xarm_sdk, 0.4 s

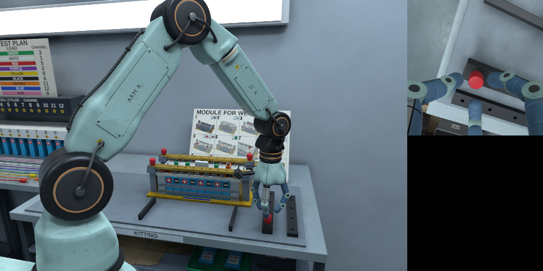R 316 -343 80, -1 1 -100, 99 -14 -1, 34, tips 0 -25 147, 22 13 147, -22 13 146. Base. Camera -453 -362 526, 93 24 -28, 25 -97 -3
arm.set_servo_cartesian([316.5, -343.5, 79.7, -179.2, -0.4, 82.1])
arm.set_gripper_position(206)
arm.move_thumb(0.0, -24.9, 146.9)
arm.move_index(22.0, 12.9, 146.7)
arm.move_middle(-22.0, 12.7, 146.3)
base.move(0.0, 0.0, 0.0)

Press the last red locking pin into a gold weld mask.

arm.set_servo_cartesian([317.4, -343.4, 58.4, -179.8, -0.3, 82.0])
arm.set_gripper_position(204)
arm.move_thumb(0.0, -25.1, 147.0)
arm.move_index(21.3, 12.8, 147.0)
arm.move_middle(-22.0, 12.2, 147.1)
